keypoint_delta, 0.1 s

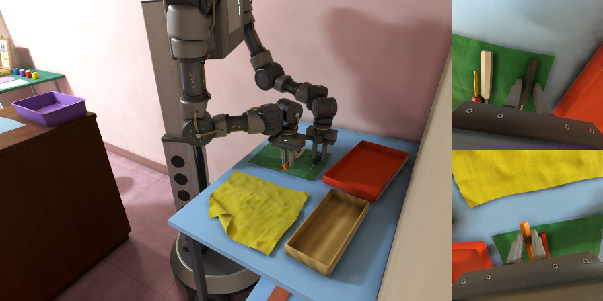R 194 567 888, 4 100 1, -83 3 56, 16. L 338 604 982, 0 100 -1, 82 0 -57, 24. Base. Camera 623, -3 49 87, 100 7 0

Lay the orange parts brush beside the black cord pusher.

R502500500487500510514499492 L500497500501500501501500501 B500500500
